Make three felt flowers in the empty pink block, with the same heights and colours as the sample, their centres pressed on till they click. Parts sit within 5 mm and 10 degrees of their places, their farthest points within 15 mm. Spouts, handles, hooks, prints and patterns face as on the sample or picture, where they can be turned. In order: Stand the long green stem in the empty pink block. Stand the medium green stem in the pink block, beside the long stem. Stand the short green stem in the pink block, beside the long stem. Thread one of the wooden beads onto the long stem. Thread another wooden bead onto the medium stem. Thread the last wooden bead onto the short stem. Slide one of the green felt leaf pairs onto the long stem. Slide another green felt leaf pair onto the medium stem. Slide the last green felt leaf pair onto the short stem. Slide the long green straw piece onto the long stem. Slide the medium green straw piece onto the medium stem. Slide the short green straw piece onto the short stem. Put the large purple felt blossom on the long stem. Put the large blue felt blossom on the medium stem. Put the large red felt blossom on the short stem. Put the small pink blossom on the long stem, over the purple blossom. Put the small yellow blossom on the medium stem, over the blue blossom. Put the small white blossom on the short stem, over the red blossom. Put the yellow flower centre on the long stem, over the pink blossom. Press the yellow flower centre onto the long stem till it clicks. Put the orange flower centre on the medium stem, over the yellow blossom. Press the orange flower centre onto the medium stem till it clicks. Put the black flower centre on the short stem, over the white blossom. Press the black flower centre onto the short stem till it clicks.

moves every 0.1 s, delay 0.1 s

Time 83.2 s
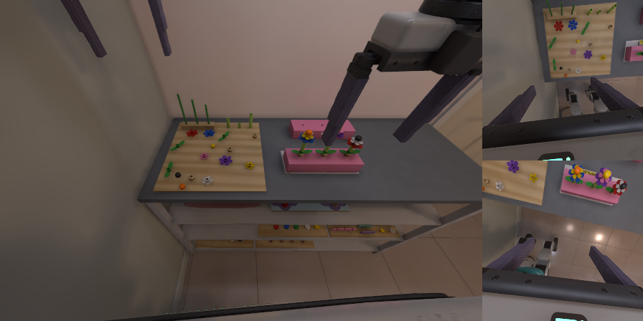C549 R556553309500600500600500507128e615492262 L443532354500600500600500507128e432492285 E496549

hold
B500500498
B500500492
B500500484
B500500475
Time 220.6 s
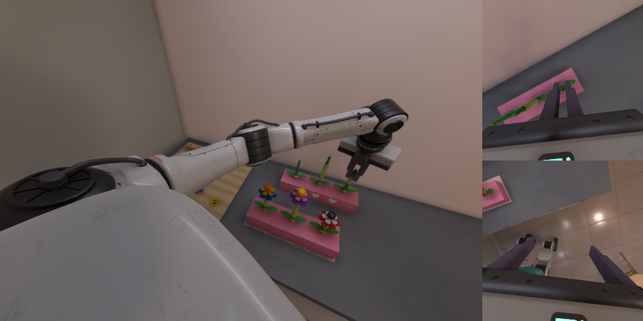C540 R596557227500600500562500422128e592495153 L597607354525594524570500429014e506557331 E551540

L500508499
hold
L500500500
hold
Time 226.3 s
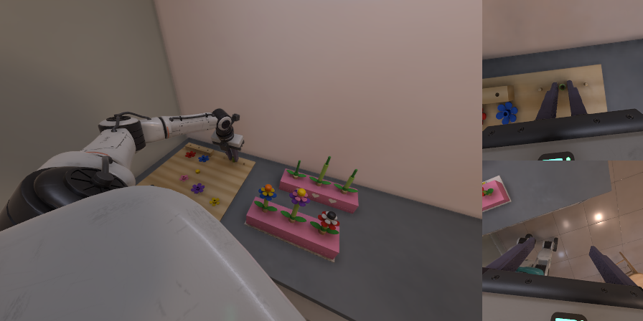C540 R596557227500600500562500422128e592495153 L492633412514594531592500460022e427556342 E551540

hold
L500500500500500500497
hold
L500500500500500500497
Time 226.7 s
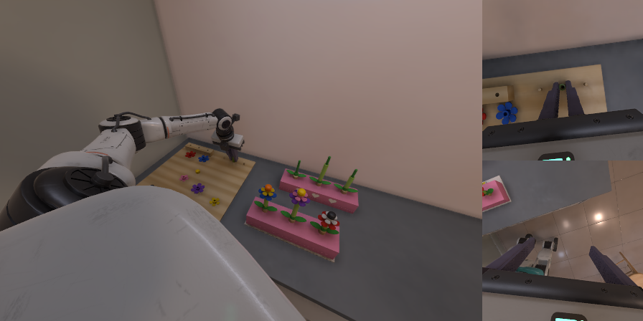C540 R596557227500600500562500422128e592495153 L492633412514594531592500460016e427557342 E551540

L500499500
L500494500
L500487499
L504479497500501500500
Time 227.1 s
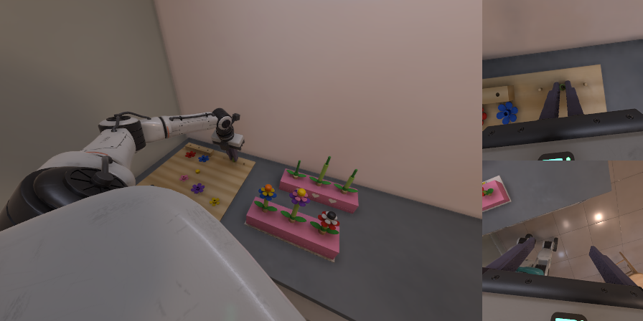C540 R596557227500600500562500422128e592495153 L492632412514594531592500460014e427556342 E551540

L510472494500502500500
L519469488500503500500
L530469482500505500500
L538472478500507500500e514499506
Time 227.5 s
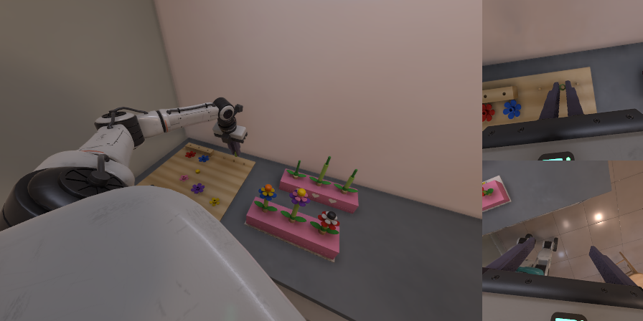C540 R596557227500600500562500422128e592495153 L496621409515594531590500457014e427554342 E551540

L540474476500507500500
L541477475500508500500
L542479475500509500500
L543481475500509500500
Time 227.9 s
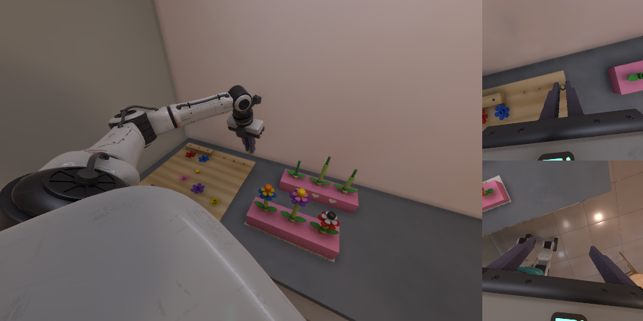C540 R596557227500600500562500422128e592495153 L513609399518594530585500448014e434555345 E551540

L544482474500508500500
L544483473499508500500
L543483474499508500500
L543485475500508499500
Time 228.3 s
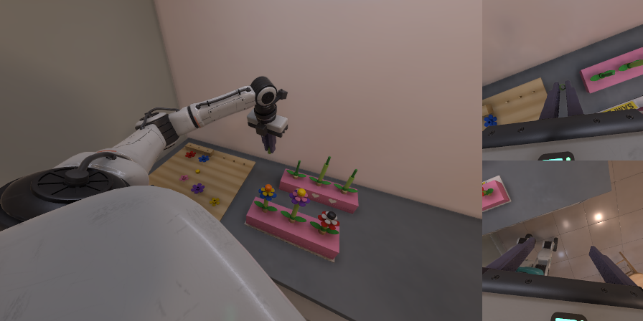C540 R596557227500600500562500422128e592495153 L532601388521594527578500437014e448557348 E551540

L542486475500507499500
L536489479500505500500
L529492483500503500500
L520496488500502500500
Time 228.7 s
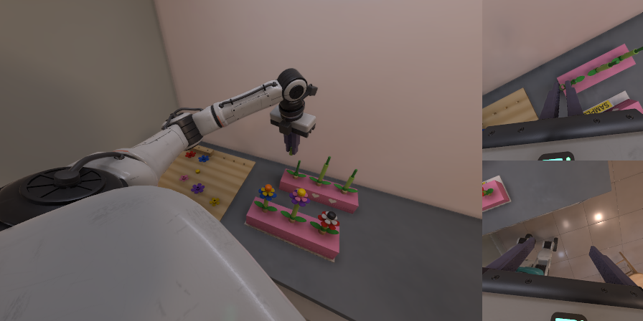C540 R596557227500600500562500422128e592495153 L550595377524594524571500430014e464558348 E551540

L513498492
L506500496500501499500
Le499497501
hold
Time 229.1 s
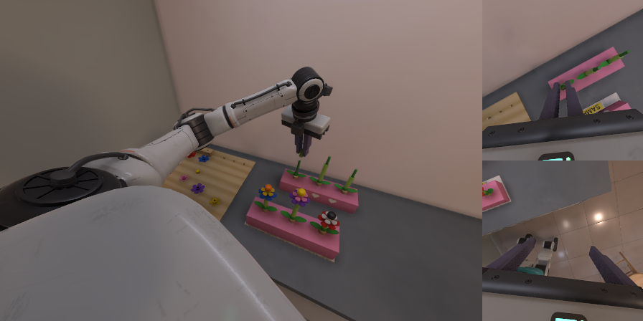C540 R596557227500600500562500422128e592495153 L556594373525594524570500428014e470558348 E551540

hold
L500506501
L500512501500500501500
L499514501
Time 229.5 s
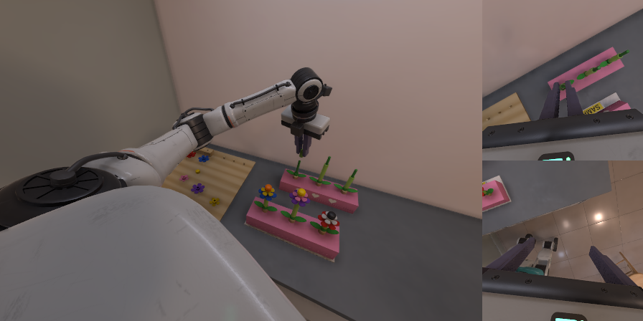C540 R596557227500600500562500422128e592495153 L556595373526594524569499428014e469558348 E551540

L500512500
L500510500
L500511500
L500518500
